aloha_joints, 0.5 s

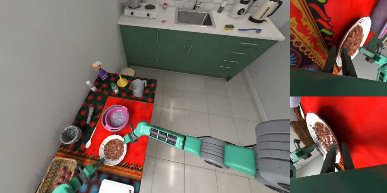R joints -18 -37 64 42 64 -57 26, 387 30 26, 24 67 -71, -23 -67 -71, 18. L joints 18 -12 60 17 74 -101 2, 417 200 26, 0 -70 -71, 0 -71 70, 18. Torso joints 476. Base. Camera 242 -49 850, 31 -36 -88, -75 -66 0
[0.312, -0.206, 1.052, 0.290, 1.288, -1.768, 0.030, 0.17, -0.308, -0.641, 1.109, 0.726, 1.108, -0.998, 0.448, 0.17, 0.476, 0.000, 0.000, 0.000]

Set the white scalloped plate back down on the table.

[0.341, -0.247, 1.094, 0.302, 1.293, -1.775, 0.050, 0.17, -0.289, -0.719, 1.150, 0.771, 1.095, -0.988, 0.472, 0.17, 0.483, 0.000, 0.000, 0.000]
